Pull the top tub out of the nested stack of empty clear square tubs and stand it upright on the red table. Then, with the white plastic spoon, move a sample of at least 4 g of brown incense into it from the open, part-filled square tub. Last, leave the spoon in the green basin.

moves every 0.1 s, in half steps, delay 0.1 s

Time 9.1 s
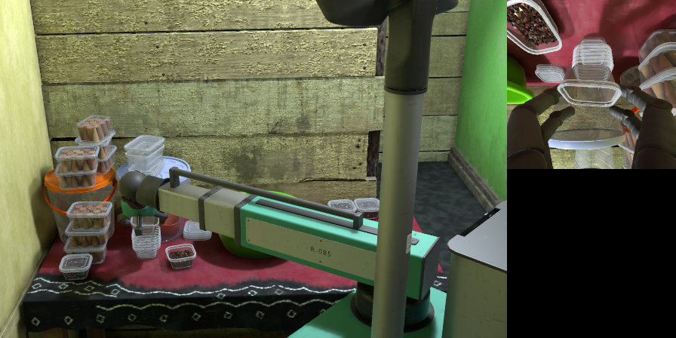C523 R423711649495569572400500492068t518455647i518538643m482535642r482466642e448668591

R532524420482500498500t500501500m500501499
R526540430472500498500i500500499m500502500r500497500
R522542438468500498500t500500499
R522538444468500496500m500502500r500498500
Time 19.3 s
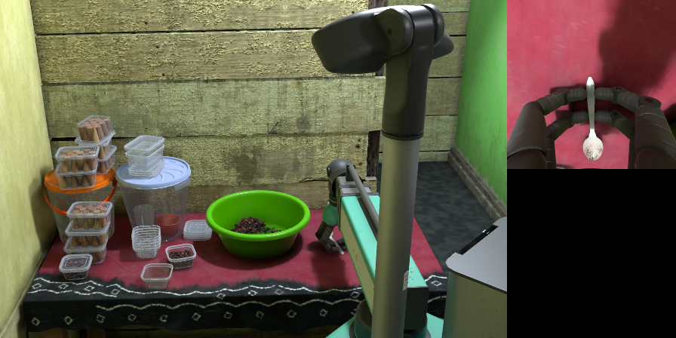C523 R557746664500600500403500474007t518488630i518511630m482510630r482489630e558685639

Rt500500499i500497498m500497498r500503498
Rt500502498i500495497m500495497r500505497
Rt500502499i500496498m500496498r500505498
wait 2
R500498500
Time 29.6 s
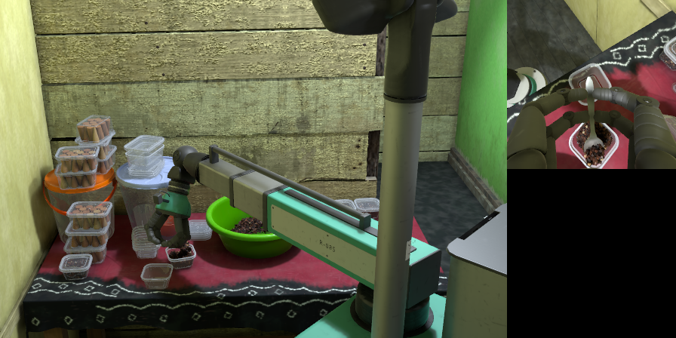C523 R436723630474585453414502551006t518488630i518509630m482510630r482490630e468671640

hold
hold
hold
R492502482502500498500
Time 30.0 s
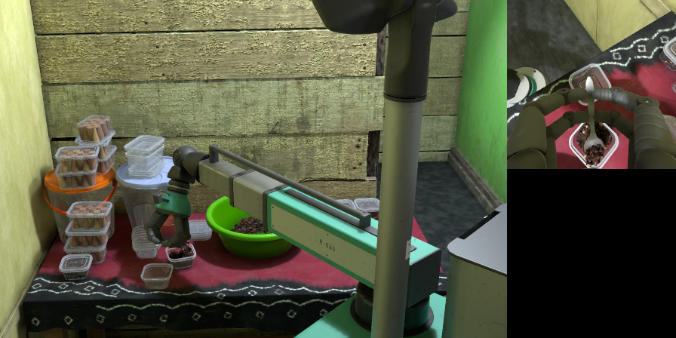C523 R436723630474585453414502551006t518488630i518509630m482510630r482490630e468671640

R482506464506502498500
R472506446506502498500
R468506436506500496500
R464504430504500498500
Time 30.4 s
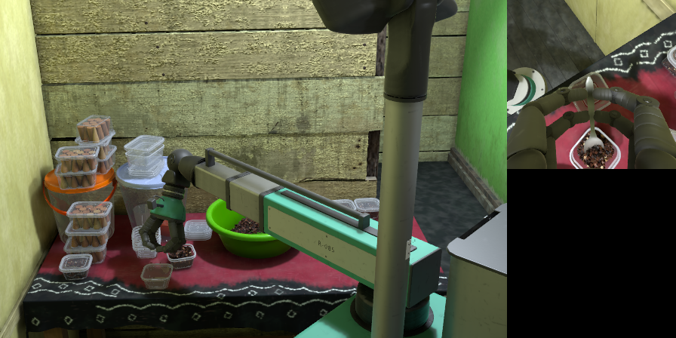C523 R432724622475587456414502551006t518488630i518509630m482510630r482490630e462671628

R462498426500500500500
R462496426498500502500
R466494434494500504500
R480482460484500508500
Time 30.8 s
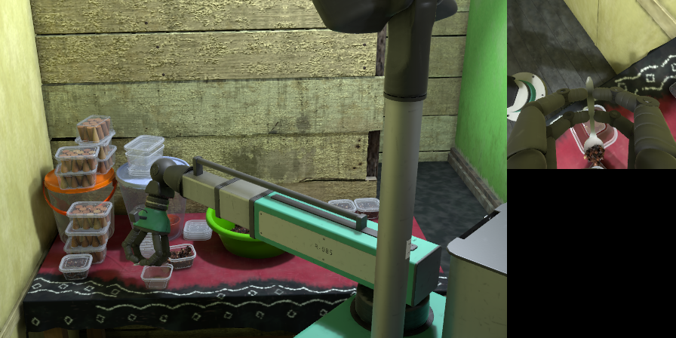C523 R423724604475586456414501551006t518488630i518509630m482510630r482490630e456671615

R496466492474500514500
R506456508470500518500
R506454512470500516500
R506462510476500512500
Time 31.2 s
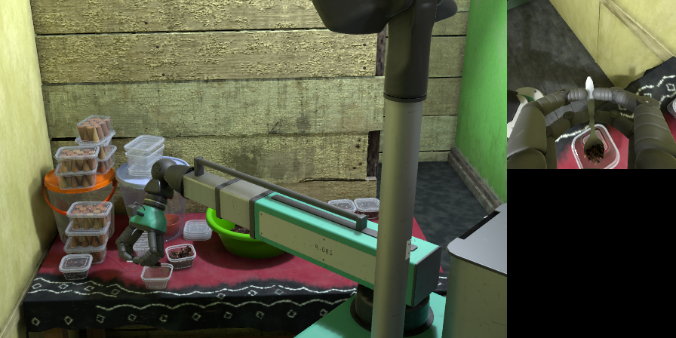C523 R422715603466572439414502551006t518488630i518509630m482510630r482490630e461671623

R504472508484500508500
R502484504492500506500
hold
Rt500501500m500495497r500505497
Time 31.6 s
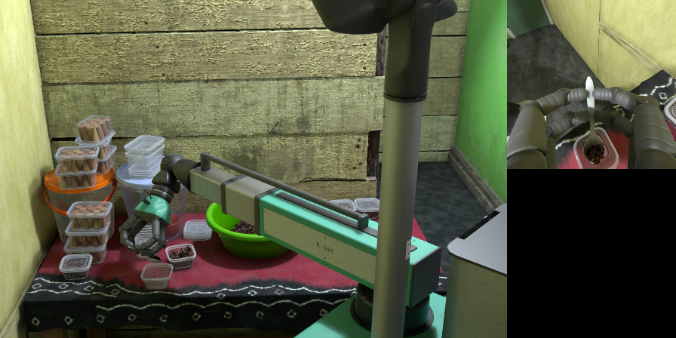C523 R423711604463565434414502551006t518488630i518509630m482510630r482490630e463671626

hold
hold
Ri500498499
hold
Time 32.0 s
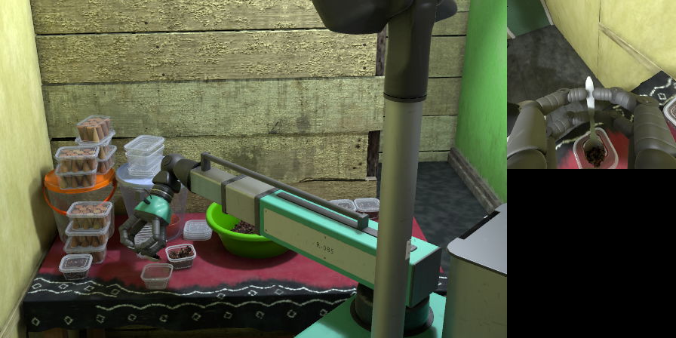C523 R423711604463565434414502551006t518488630i518509630m482510630r482490630e463671626

R500506500
R500520500m500496498e498520502
R500536500e498534500
R500548500e498542498
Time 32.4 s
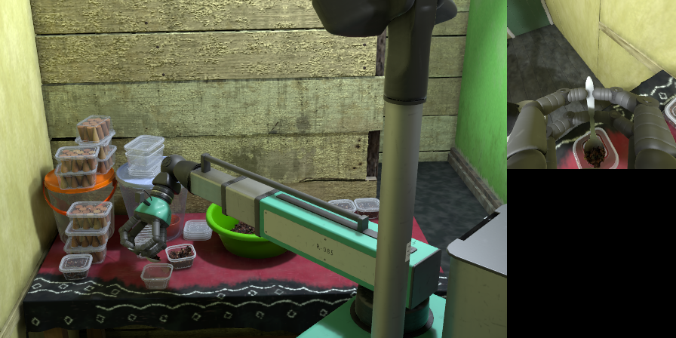C523 R423714604463566434414502551006t518488630i518509630m482510630r482490630e463675626

R500554500e496544498
R500550500498500500500t500502499e498544500
R500538500e500544504
R500522500e500526504
